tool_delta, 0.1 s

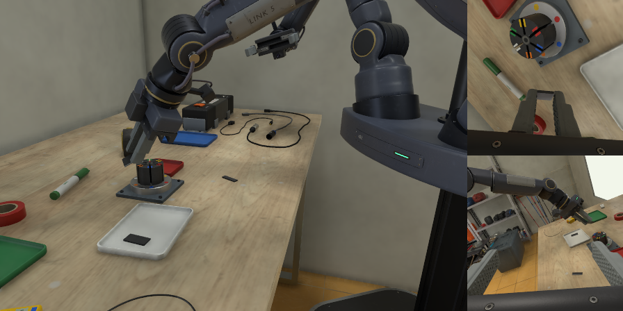R 96 38 997, -30 7 -95, -90 30 31, 110. L -175 210 616, -47 85 22, 44 45 -78, 19. Camera 319, 0 33 94, 100 -1 0

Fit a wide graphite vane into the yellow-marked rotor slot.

R500500500500500500500 L505493496502502481494
